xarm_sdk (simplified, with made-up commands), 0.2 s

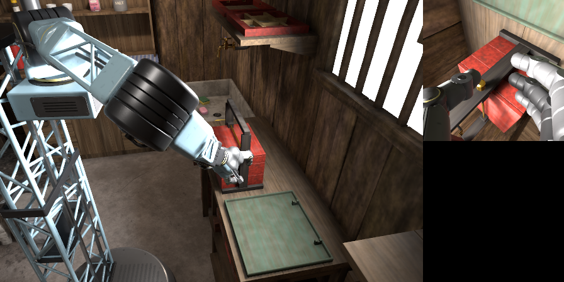R 604 75 202, 50 54 -68, -76 -10 -64, 39, tips 0 -30 178, 30 32 178, 0 32 178, -30 46 178. Base. Camera 448 -827 937, 4 83 -56, 100 -5 -1
arm.set_servo_cartesian([603.9, 75.1, 202.0, -136.7, 21.0, -63.8])
arm.set_gripper_position(219)
arm.move_thumb(0.0, -30.3, 178.3)
arm.move_index(30.3, 32.2, 177.9)
arm.move_middle(0.0, 32.3, 178.2)
arm.move_ring(-30.3, 46.4, 178.3)
base.move(0.0, 0.0, 0.0)

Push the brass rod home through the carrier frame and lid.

arm.set_servo_cartesian([594.9, 50.2, 230.0, -136.7, 21.0, -63.7])
arm.set_gripper_position(234)
arm.move_thumb(0.0, -32.8, 176.4)
arm.move_index(30.3, 32.3, 177.8)
arm.move_middle(0.0, 32.2, 178.2)
arm.move_ring(-30.3, 46.8, 178.3)
